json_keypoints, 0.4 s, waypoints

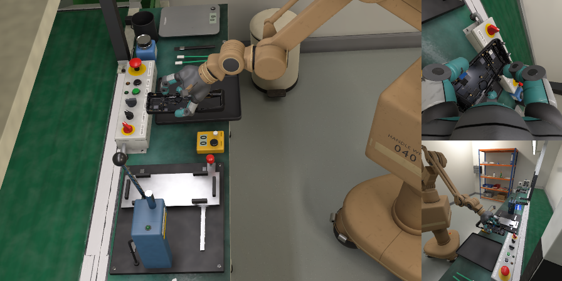R 543 -600 908, 57 -55 -61, -39 -84 39, 71, tips 0 -52 119, 28 16 116, -46 27 120. Camera 1117 265 1973, -39 -49 -78, -72 69 -8
{"arm": {"points": [474.3, -534.2, 980.9, 560.4, -562.1, 890.0, 525.4, -637.9, 925.4], "thumb": [0.0, -51.9, 119.5], "index": [27.8, 16.0, 116.1], "middle": [-46.0, 26.6, 119.6]}}

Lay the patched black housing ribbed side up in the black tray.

{"arm": {"points": [399.6, -583.4, 944.4, 484.6, -622.9, 860.3, 453.1, -684.3, 891.5], "thumb": [0.0, -35.9, 116.5], "index": [28.2, 15.7, 115.7], "middle": [-24.0, 15.6, 113.6]}}
